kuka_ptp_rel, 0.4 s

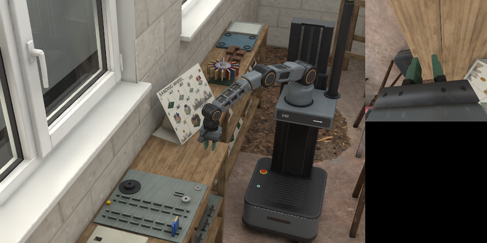R joints 33 69 43 0 68 147, 593 -341 92, 1 0 -100, 0 -100 0, 26. Torso joints 489. Base. Camera 2460 186 1437, -80 -29 -53, -34 94 0

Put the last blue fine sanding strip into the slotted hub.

PTP_REL {A1 0.02, A2 -0.21, A3 0.33, A4 0.02, A5 -0.16, A6 -0.03}
SET_base({forward 93.8, left 0.3, turn_left 0.30})
